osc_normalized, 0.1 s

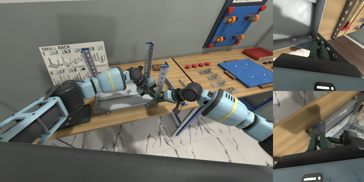R 514 -95 76, 27 59 -76, -24 80 54, 12. L 544 -81 79, -5 -65 -75, 24 -74 63, 12. Base. Head 5 49. Camera 142 6 576, 66 5 -75, 8 -100 0

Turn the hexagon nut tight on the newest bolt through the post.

[0.002, -0.002, 0.000, 0.009, -0.003, -0.004, 1.00, 0.000, 0.000, 0.000, 0.000, 0.000, 0.000, 1.00, 0.000, 0.000, 0.000, 0.000, 0.000]
